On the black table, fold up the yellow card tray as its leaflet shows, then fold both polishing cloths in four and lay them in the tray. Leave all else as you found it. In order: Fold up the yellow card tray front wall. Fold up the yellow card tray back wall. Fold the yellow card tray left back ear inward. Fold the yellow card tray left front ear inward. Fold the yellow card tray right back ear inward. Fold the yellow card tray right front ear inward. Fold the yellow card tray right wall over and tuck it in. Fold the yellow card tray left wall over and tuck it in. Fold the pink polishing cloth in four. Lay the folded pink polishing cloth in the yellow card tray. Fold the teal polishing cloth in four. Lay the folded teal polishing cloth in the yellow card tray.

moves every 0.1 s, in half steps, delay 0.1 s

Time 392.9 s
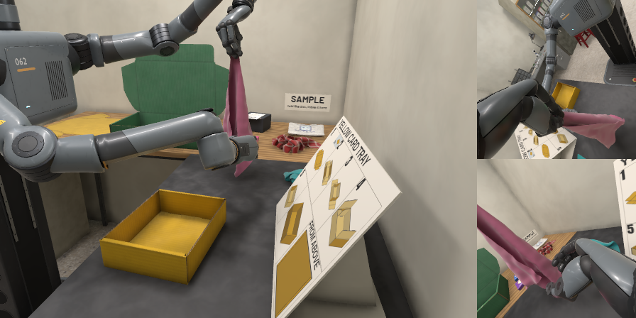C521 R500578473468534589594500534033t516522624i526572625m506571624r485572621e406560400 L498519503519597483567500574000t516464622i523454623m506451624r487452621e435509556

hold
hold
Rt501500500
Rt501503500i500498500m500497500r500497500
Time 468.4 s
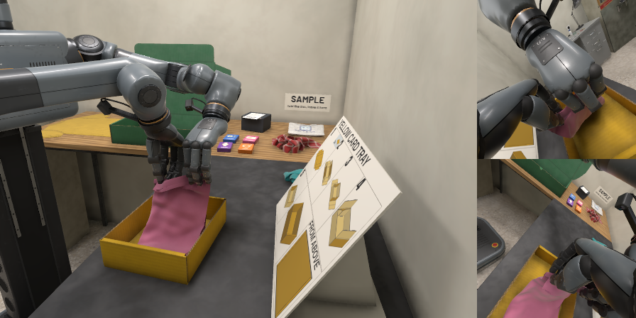C521 R459580421495598483528518594000t516539623i524554625m506555625r487549621e376529371 L480580416495598483528517595000t516463625i524447626m506448626r487453621e453539526

R502512507500490500500 L504504518500490500500
R504514508500490500500 L505504521500490500500
R503516510500490500500 L505506521500490500500
R502516511500488500500 L507508522500490500500
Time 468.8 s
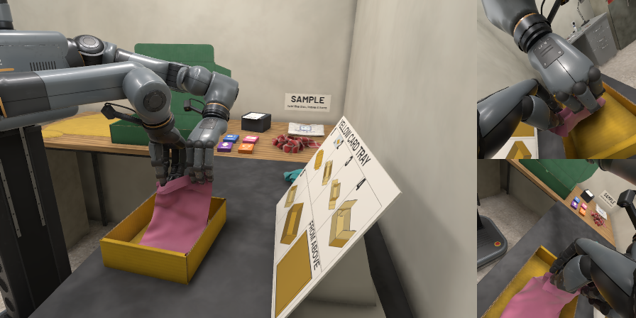C521 R460583423497598483521517596000t516539623i524554625m506555625r487549621e378530373 L481581420496598483521517596000t516463625i524446626m506448626r487453621e452539532

R502516511500488500500 L505510521500488500500
R505516510500490500500 L505510521500488500500
R505516510499492502500 L504510518500490500500
R505516510499492502500 L506510517500492500500
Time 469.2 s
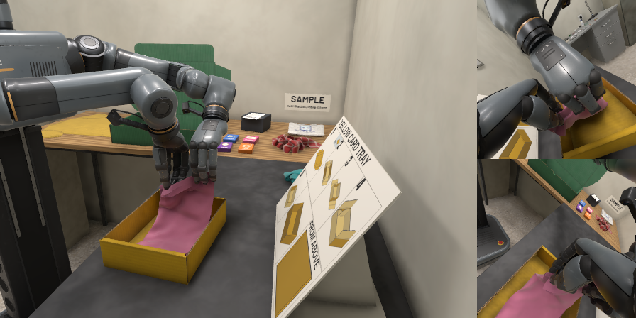C521 R461586425498598482513518598000t516539623i524554625m506555625r487549621e380532376 L482583424498598483512517598000t516463625i524446626m506448626r487453621e451539537

R504516508500492500500 L505510515500494500500
R504514506500494500500 L506510513500494500500
R502512505500496500500 L505510510500494500500
R500510504 L504506508
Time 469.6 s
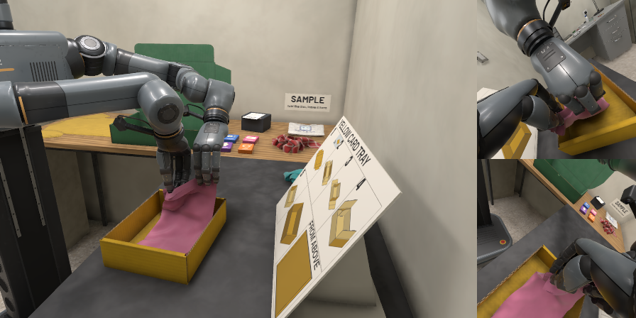C521 R462589427499598482508518598000t516539623i524554625m506555625r487549621e382533378 L483586427498598482508518598000t516463625i524446626m506448626r487453621e450539540

hold
R500502500500500500500
hold
hold
R495500496503502499500 L496500492503504499500
